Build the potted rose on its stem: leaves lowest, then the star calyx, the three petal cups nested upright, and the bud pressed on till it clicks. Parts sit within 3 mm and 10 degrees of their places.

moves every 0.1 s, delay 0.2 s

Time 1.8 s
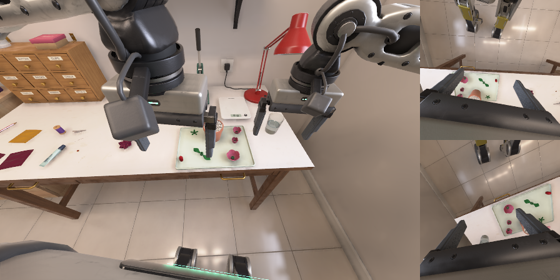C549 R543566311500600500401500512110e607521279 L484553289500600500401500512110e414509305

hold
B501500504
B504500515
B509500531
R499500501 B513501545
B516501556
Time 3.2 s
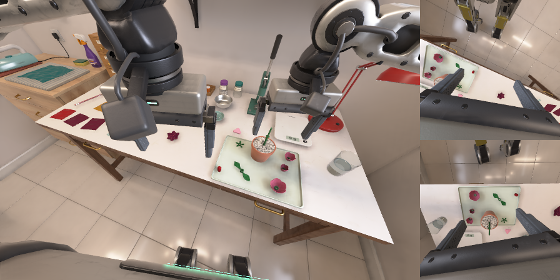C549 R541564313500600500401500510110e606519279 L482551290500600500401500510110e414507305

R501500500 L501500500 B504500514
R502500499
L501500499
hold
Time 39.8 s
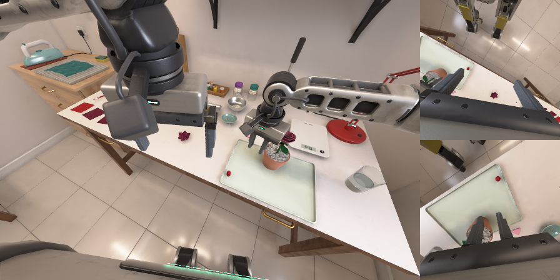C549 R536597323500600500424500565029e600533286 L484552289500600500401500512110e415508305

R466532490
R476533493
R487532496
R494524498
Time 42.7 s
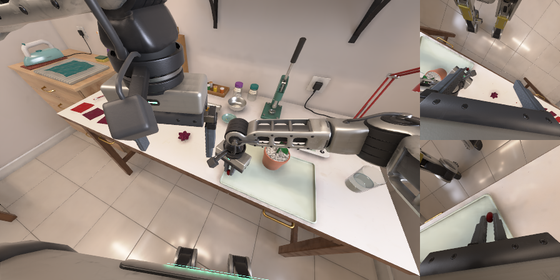C549 R518622317500600500424500565015e583549293 L484552289500600500401500512110e415508305

R520457506
R527460509
R533465511
R538470511
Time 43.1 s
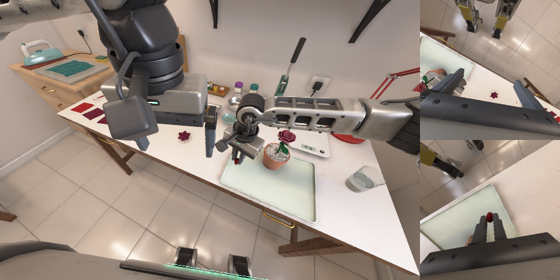C549 R525604319500600500424500565015e590540292 L484552289500600500401500512110e415508305

R540473512
R540473513
R540473513
R540474512
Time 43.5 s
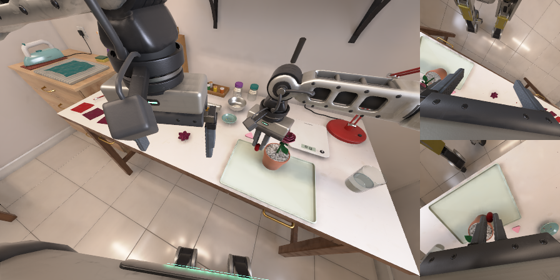C549 R542591325500600500424500565015e601533286 L484552289500600500401500512110e415508305

R538475512e515487485
R535478511e512488487
R527489508
R517502505
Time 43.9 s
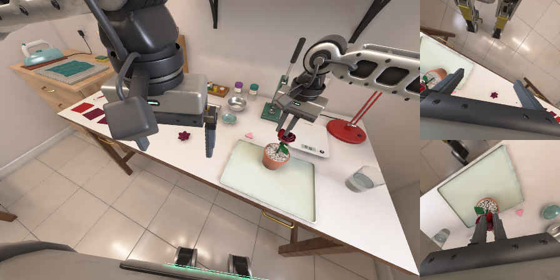C549 R559579330500600500424500565015e609527279 L484552289500600500401500512110e415508305

R508508503
R503508501
R500506500
hold
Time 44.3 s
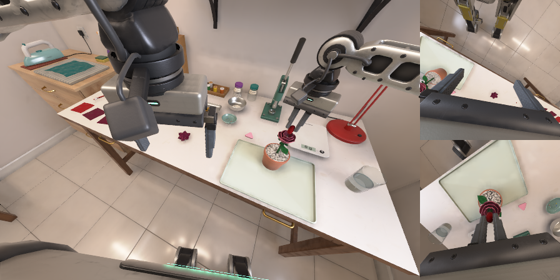C549 R566580332500600500424500565015e611527276 L484552289500600500401500512110e415508305

R500502500
R500501500
hold
hold
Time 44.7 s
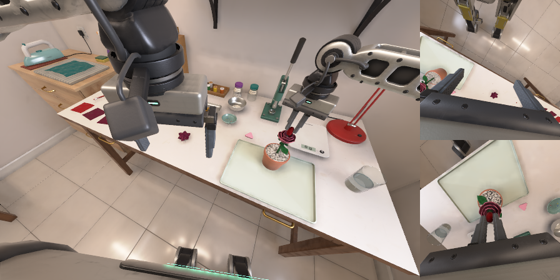C549 R566581332500600500424500565015e611527276 L484552289500600500401500512110e415508305

R500502500
R500504500
R500507500
R500508500
R500509500
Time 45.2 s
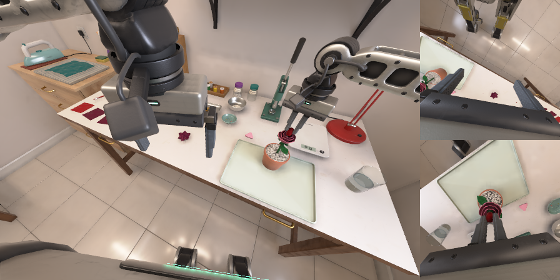C549 R566583332500600500424500565015e611528276 L484552289500600500401500512110e415508305

R500509500
R500509500
R500511500
R500513500
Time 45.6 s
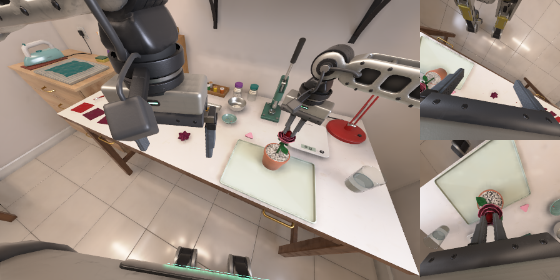C549 R566585332500600500424500565015e611529276 L484552289500600500401500512110e415508305

R500514500
hold
hold
R501509500
R501504500
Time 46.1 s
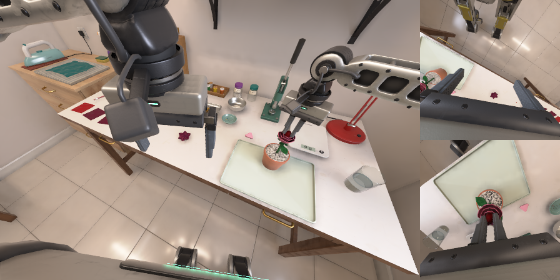C549 R566586333500600501424500565015e612530277 L485552290500600500401500512110e415508305

R500500500
R500497500
R500496500
hold
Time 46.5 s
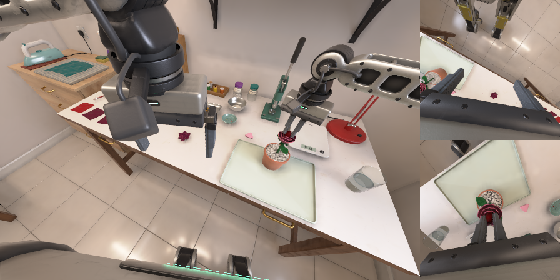C549 R566585332500600500424500565015e611529276 L484552290500600500401500512110e415508305

hold
hold
hold
R500498500
R500500500500500500511
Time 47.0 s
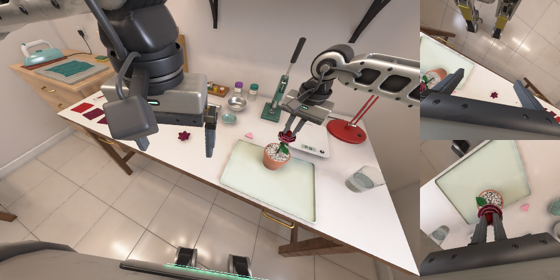C549 R566585332500600499424500565015e611529276 L484552289500600500401500512110e415508305

hold
hold
hold
R500500499
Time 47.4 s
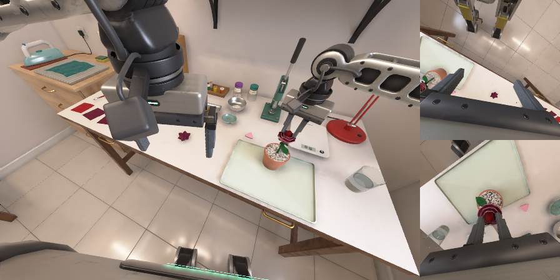C549 R566585332500600500424500565026e611529276 L484552290500600500401500512110e415508305

R500488499
R500474498
R498467487
R497467473
R497475460
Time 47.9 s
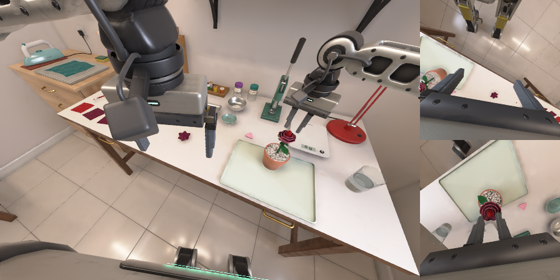C549 R566578331500600500424500565026e611527276 L484552289500600500401500512110e415508305

R496486453e517491475
R496492456e514495478
R496494464e510498483
R497497477
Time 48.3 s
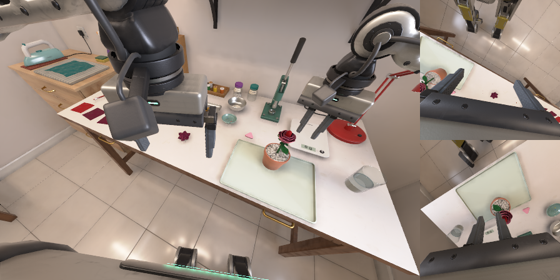C549 R564568313500600500424500565026e617522268 L484552289500600500401500512110e415508305

R499499489
R499499496
hold
hold
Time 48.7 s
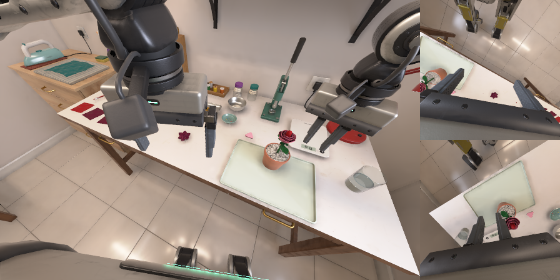C549 R563566305500600500424500565026e620522263 L484552290500600500401500512110e415508305

hold
hold
hold
hold
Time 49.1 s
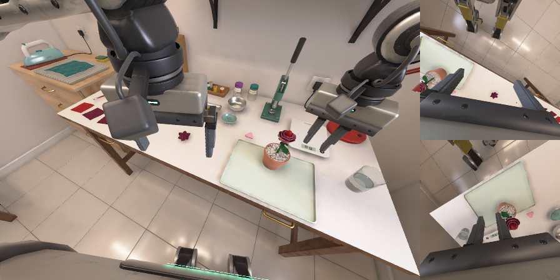C549 R563566305500600499424500565026e620522263 L484552289500600500401500512110e415508305

hold
hold
hold
hold
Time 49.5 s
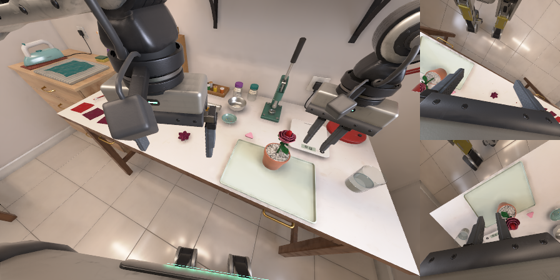C549 R563566305500600499424500565026e620522263 L484552289500600500401500512110e415508305

done
